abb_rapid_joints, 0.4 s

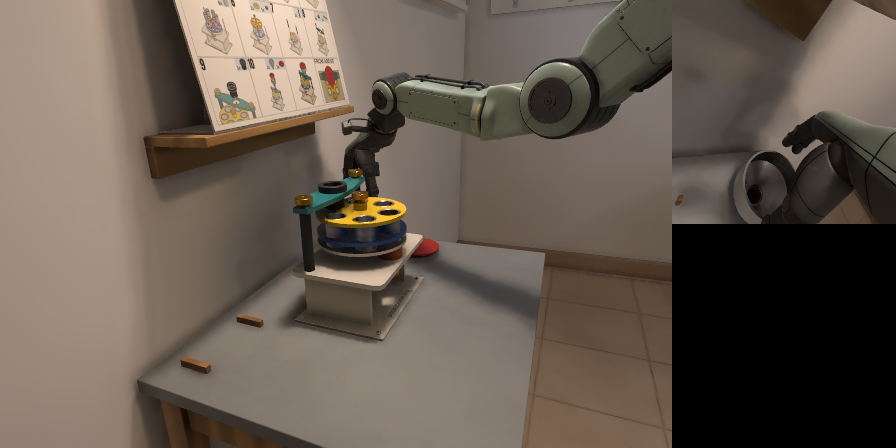R joints 45 41 56 -11 -59 17, 611 -561 129, 2 -4 -100, 49 -87 5, 114, tips 19 -10 148, 31 123 150, 8 123 149, -13 48 79. Torso joints 654. Camera 500 439 397, 17 -93 -32, -99 -15 -6
MoveAbsJ [45.4,41.0,56.3,-11.2,-59.2,17.4], vmax, fine, tool0;
g_MoveTo 114.0;
Set_thumb [19.4,-10.3,147.9];
Set_index [30.6,122.9,149.9];
Set_middle [8.4,122.8,149.4];
Set_ring [-13.5,48.2,79.3];
Set_torso [654.1];

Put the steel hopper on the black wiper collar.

MoveAbsJ [45.3,40.8,55.3,-11.3,-57.3,17.4], vmax, fine, tool0;
Set_thumb [19.5,-10.4,147.9];
Set_index [30.5,123.0,150.4];
Set_ring [-13.5,48.2,79.4];
